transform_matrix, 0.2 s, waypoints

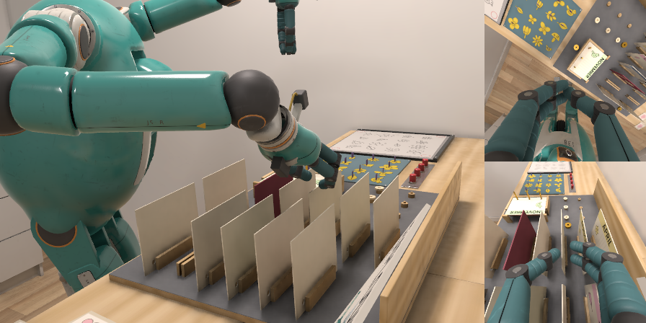R 449 -428 150, 45 64 -62, 83 -55 4, 14, tips 0 -16 145, 12 15 146, -12 15 147. L 468 -18 336, 0 0 -100, -1 -100 0, 0, tips 0 5 145, 12 -3 146, -12 -3 146. Base. Camera 312 -1148 375, 3 96 -26, 100 -4 -5
right matrix: 0.317 0.833 0.453 0.449 0.537 -0.551 0.639 -0.428 0.782 0.041 -0.622 0.150; gripper: 0.014; thumb: 0.000 -0.016 0.145; index: 0.012 0.015 0.146; middle: -0.012 0.015 0.147
left matrix: 1.000 -0.015 0.005 0.468 -0.015 -1.000 0.003 -0.018 0.005 -0.003 -1.000 0.336; gripper: 0.000; thumb: 0.000 0.005 0.145; index: 0.012 -0.003 0.146; middle: -0.012 -0.003 0.146
base: 0.000 0.000 0.000

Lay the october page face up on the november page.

right matrix: 0.317 0.833 0.453 0.449 0.537 -0.551 0.639 -0.428 0.782 0.041 -0.622 0.147
left thumb: 0.000 0.004 0.144; index: 0.012 -0.002 0.146; middle: -0.012 -0.002 0.146
